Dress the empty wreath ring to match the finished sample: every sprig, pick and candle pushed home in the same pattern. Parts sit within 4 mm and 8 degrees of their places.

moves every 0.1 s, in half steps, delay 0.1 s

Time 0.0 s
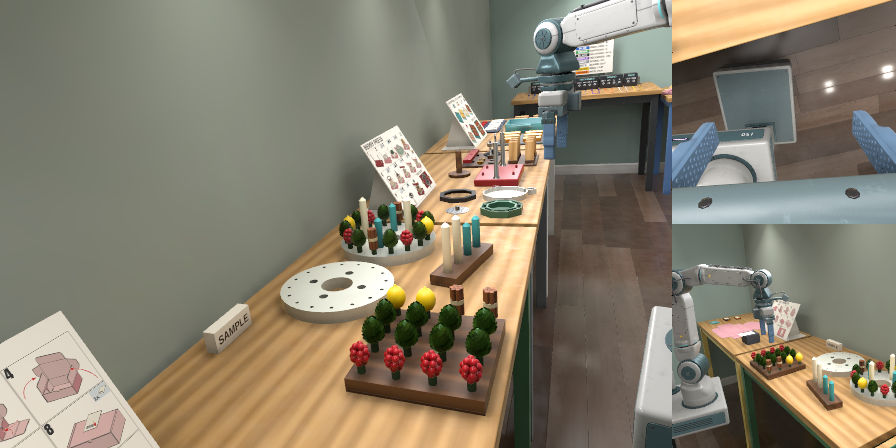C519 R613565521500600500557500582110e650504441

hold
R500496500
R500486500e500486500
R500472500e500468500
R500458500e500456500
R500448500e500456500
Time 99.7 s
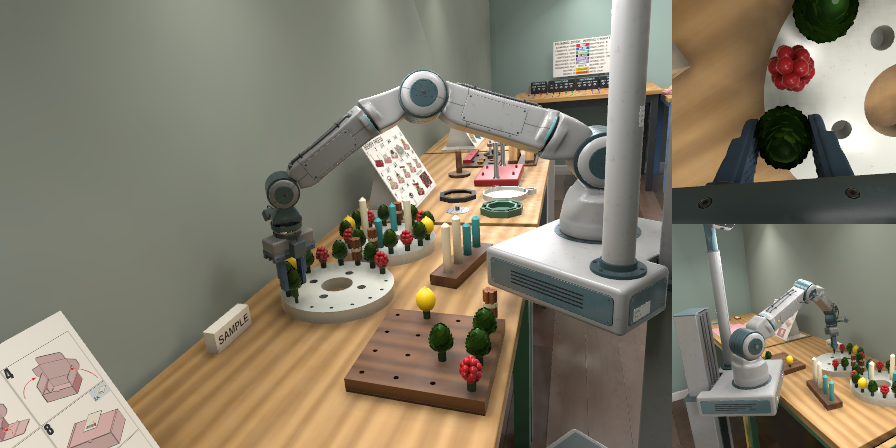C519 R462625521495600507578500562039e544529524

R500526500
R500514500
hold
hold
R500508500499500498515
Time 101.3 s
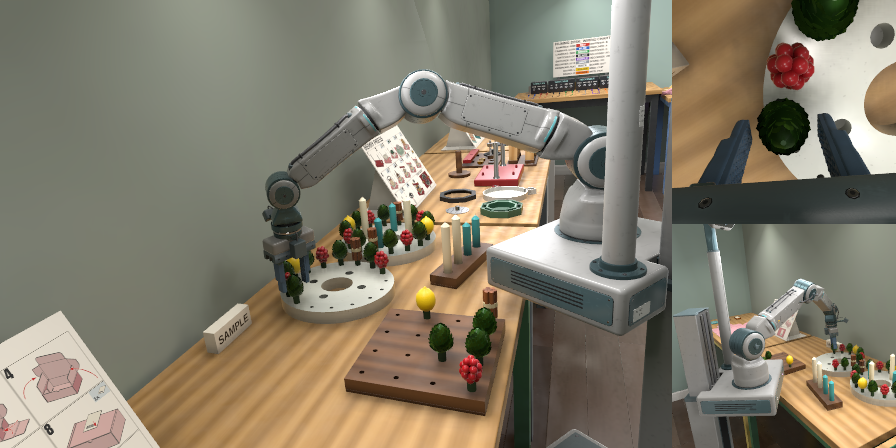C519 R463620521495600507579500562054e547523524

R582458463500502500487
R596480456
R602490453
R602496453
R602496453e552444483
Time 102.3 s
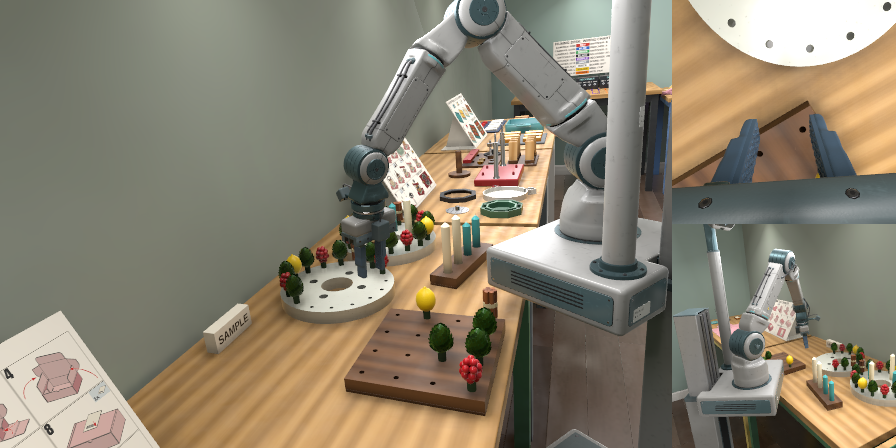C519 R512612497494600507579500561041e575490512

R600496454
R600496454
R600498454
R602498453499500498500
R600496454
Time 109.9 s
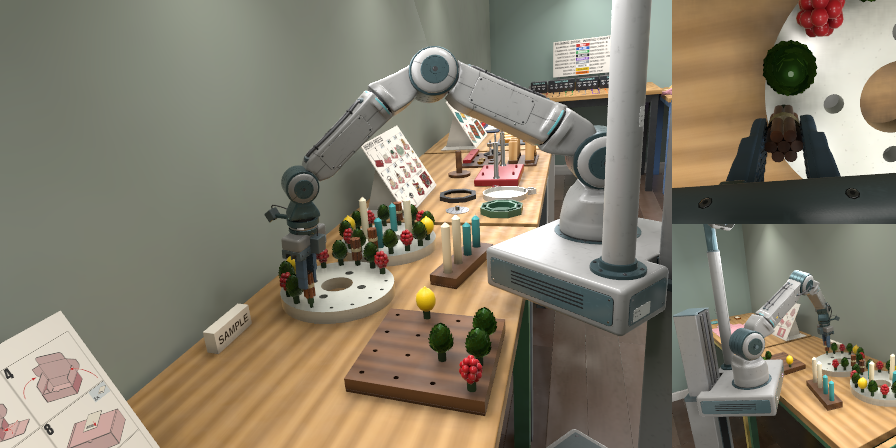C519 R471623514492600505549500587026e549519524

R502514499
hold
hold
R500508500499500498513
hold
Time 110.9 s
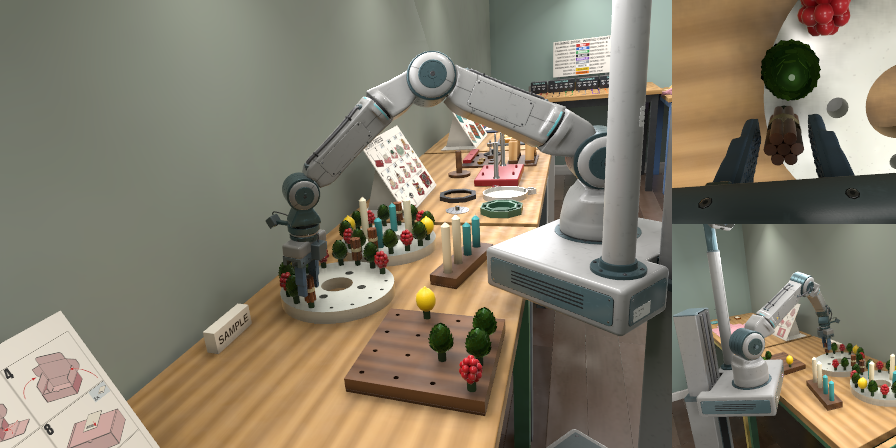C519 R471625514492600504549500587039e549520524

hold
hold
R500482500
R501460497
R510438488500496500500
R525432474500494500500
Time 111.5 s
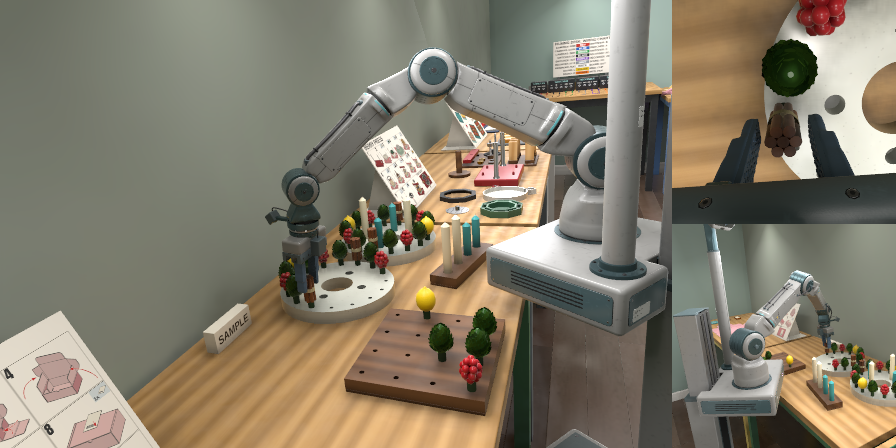C519 R471619513492600504549500587039e551516523

R545446452500492500500
R565466433500490500517
R575486422500488500500
R577496418500486500500e536458473
R578502420500486500500
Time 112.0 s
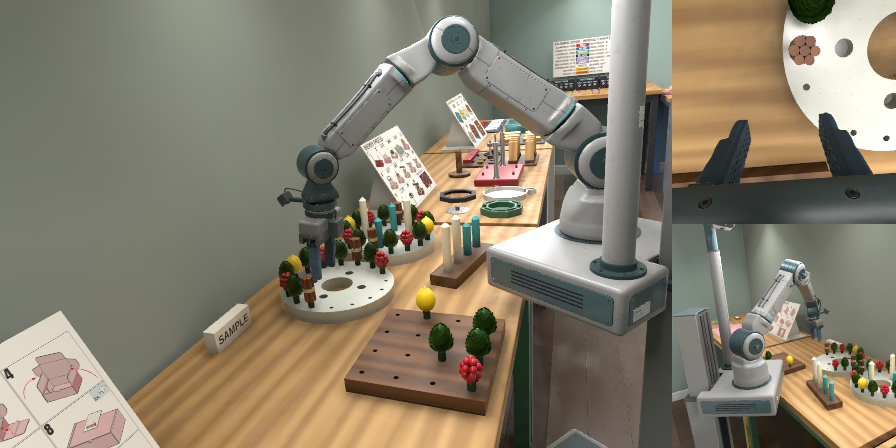C519 R486609498491600504541500591056e561502517

R578502420499484498500
R580502419499484498500
R580504419500484500500
R578504420500486500500
R577502418499486498500
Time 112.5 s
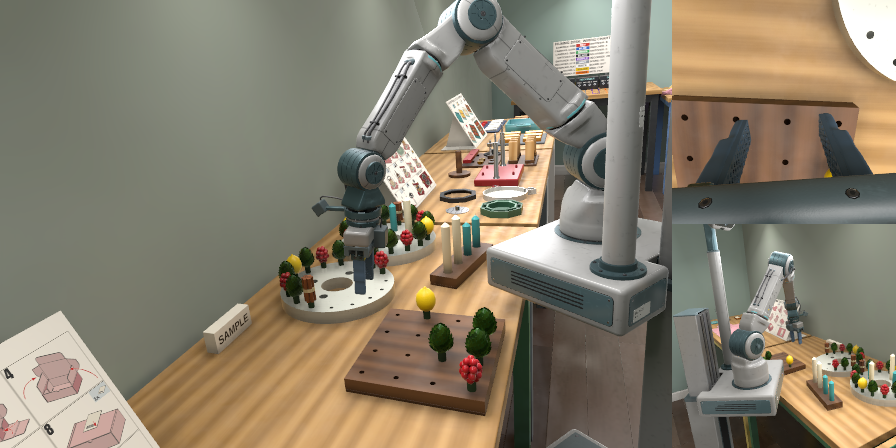C519 R506610476491600503528500596056e569494507

R577502418499486498500
R578504420500486500500
R575504423500490500500
R567508430500492500500
R550514448499494498500
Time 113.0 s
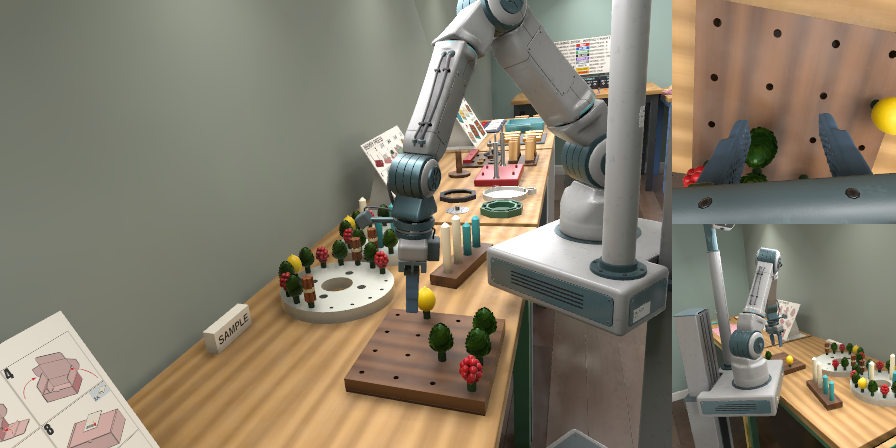C519 R526611455491600502517500599056e575490496

R531520468
R513514486
R505506497
hold
hold
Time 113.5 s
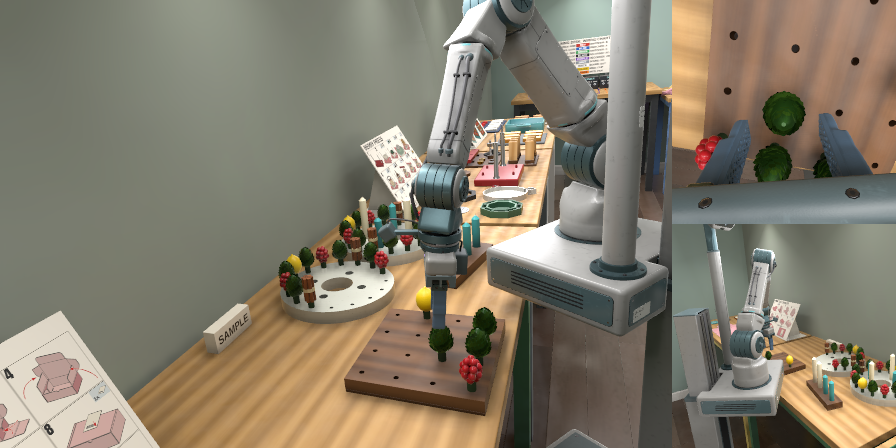C519 R532615449491600501515500599056e575491493

hold
hold
R501514497
R500530496
R501548497e471524483
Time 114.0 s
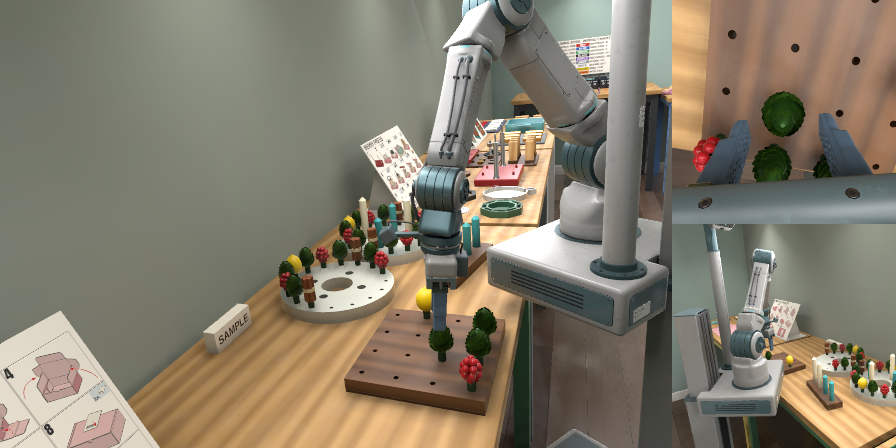C519 R532618448491600501515500599056e573493491

R500556500e469530480
R503552501e473528478
R502540499e481522480
R500520500e492512488
R499506503501500502500e498504496
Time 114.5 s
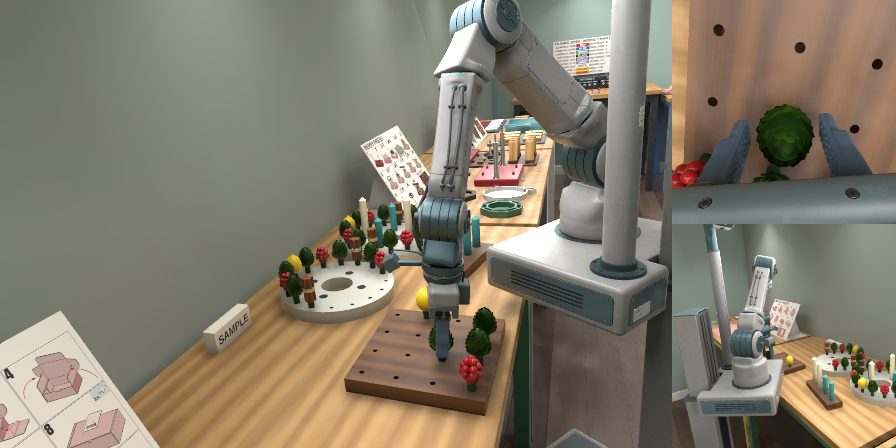C519 R532629448492600501515500599056e568499487

hold
R502500499500500500460
R502500499500500500460
R500500500500500500460
hold
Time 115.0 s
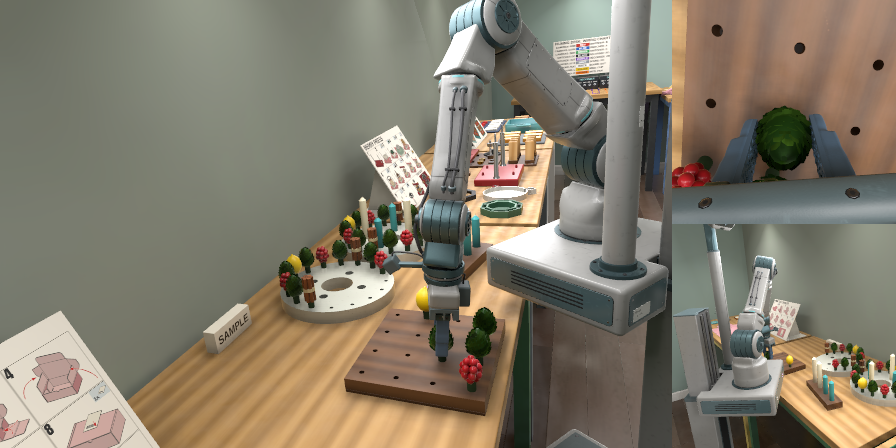C519 R532629448491600501515500599040e568499487

hold
hold
R500482500
R498464501
R496444505
R489436514
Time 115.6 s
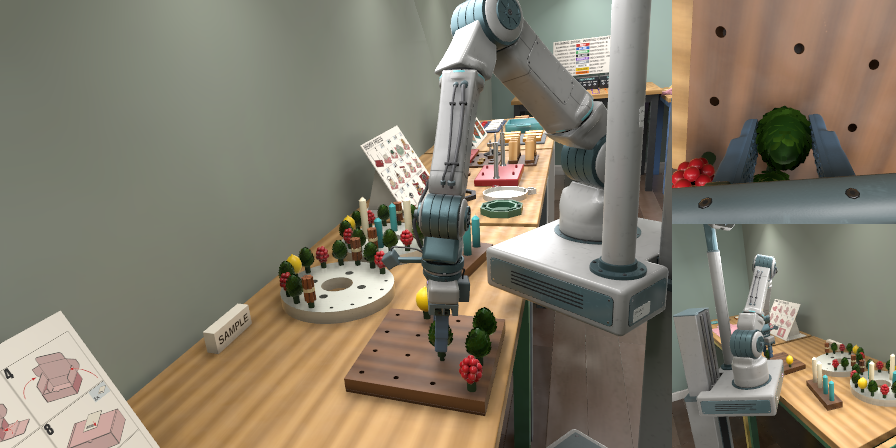C519 R531624449491600501515500599039e571495490

R469444536
R451464558
R437482575
R433492581500498500500
R433498581
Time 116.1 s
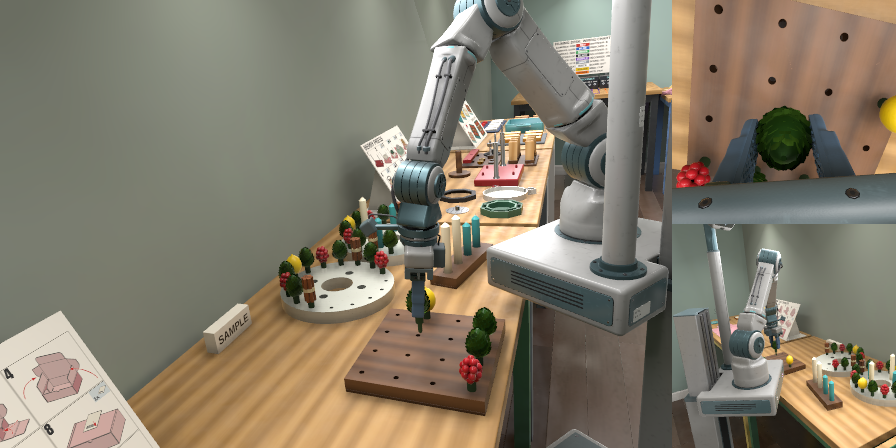C519 R520614462491600501515500599039e571493503

R432500582
R432500582
R433498581500498500500
R433498581
R431498580501498502500
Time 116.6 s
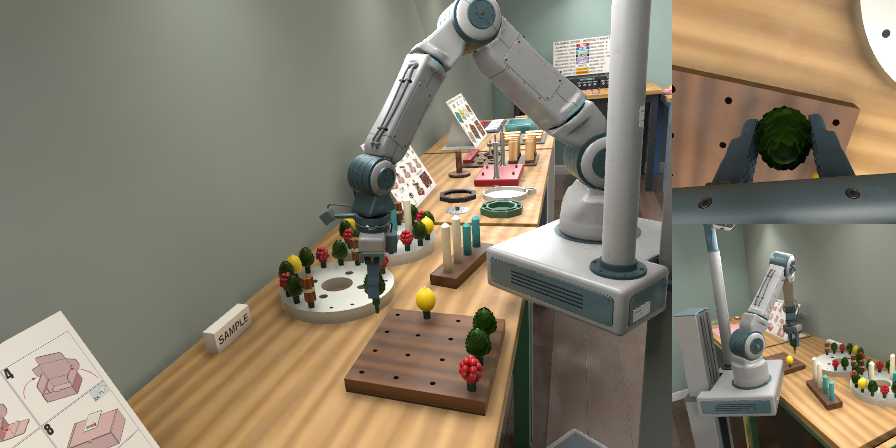C519 R503613484492600501513500599039e565498516

R432500582
R433500581
R438502576
R444506567
R462516544
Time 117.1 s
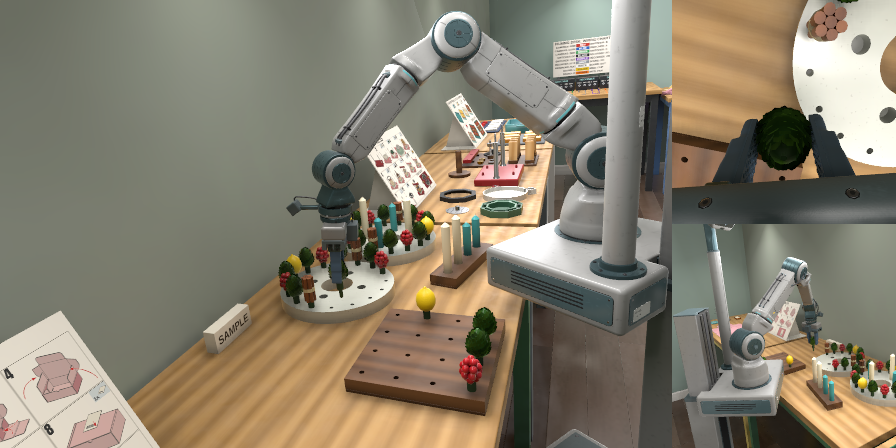C519 R486613505491600501512500599039e559506526

R479522524
R493516508
R499506503500498500500
hold
hold
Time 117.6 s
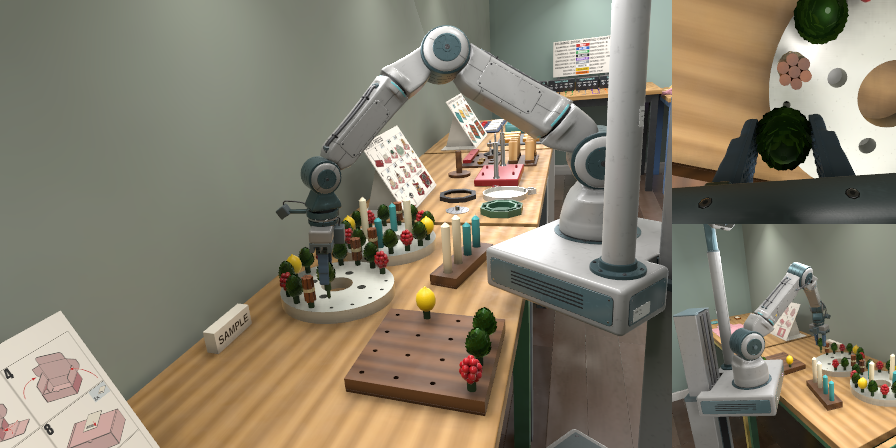C519 R482617509491600501512500599039e557509527

R501510502
R501520502e493512508
R501530502
R501532502
R500532500
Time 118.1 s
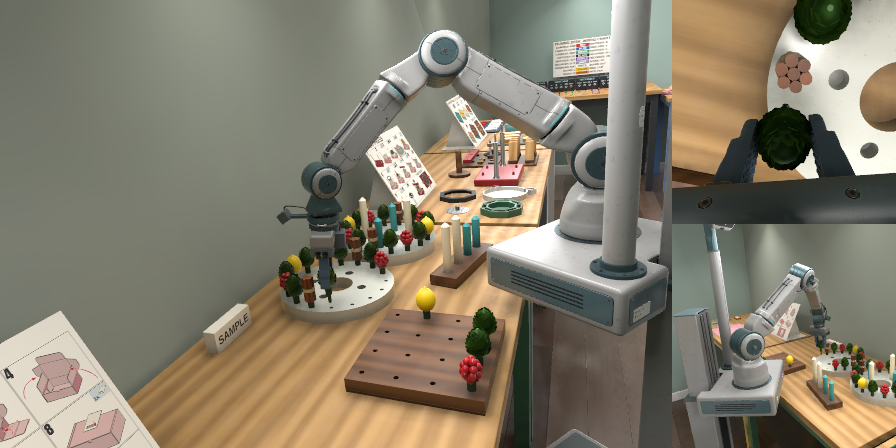C519 R482622510491600501512500599039e555512528

R500530500
R500530500
R500526500
R502516499
hold
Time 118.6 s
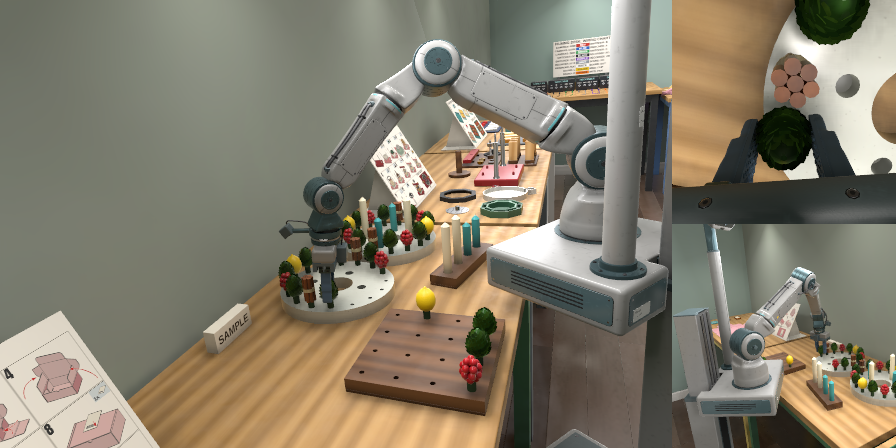C519 R482628510491600501512500599039e552515528

hold
R503506501499500498514
hold
hold
R500500500
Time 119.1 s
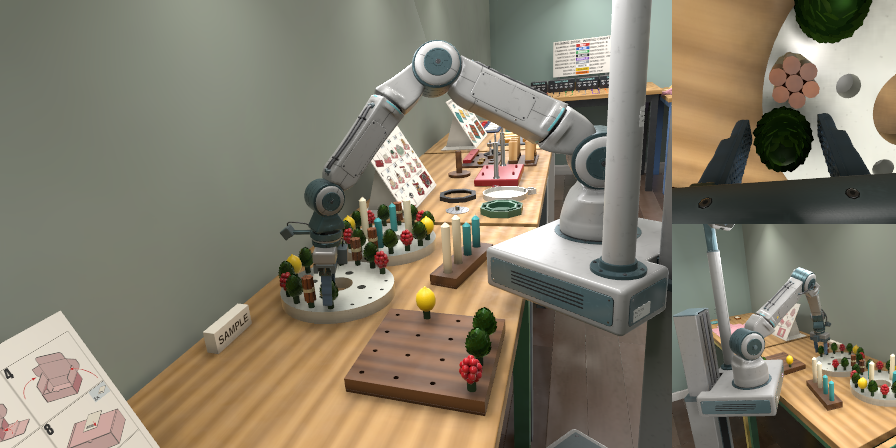C519 R482629510491600501512500599053e552516528

hold
hold
R500480500
R501456497
R508430489
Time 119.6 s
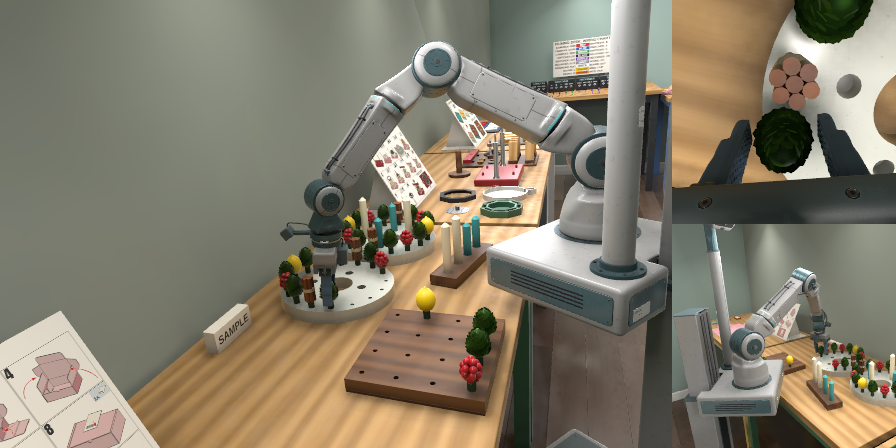C519 R482627510491600501512500599053e554514528

R517418476500498500500
R535424451500496500500
R550442427500496500497
R561468413500496500500
R563486407500496500500
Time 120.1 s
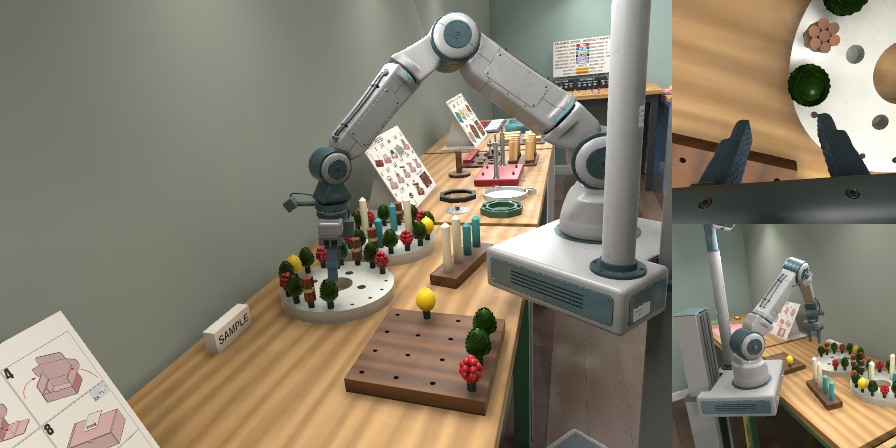C519 R490609498491600501509500600050e564500521

R565498407500494500500
R566502406499494498500e517482458
R566504406499494498500e513486460
R565504407500494500500
R565504407500494500500
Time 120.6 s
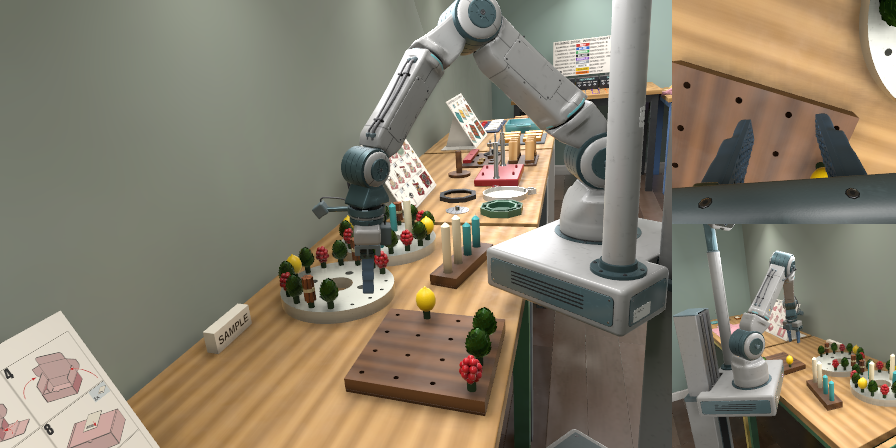C519 R507609473491600500504500600050e569495509

R566504406500494500500
R566504408499494498500
R565504407499494498500
R565506407500494500500
R566506406
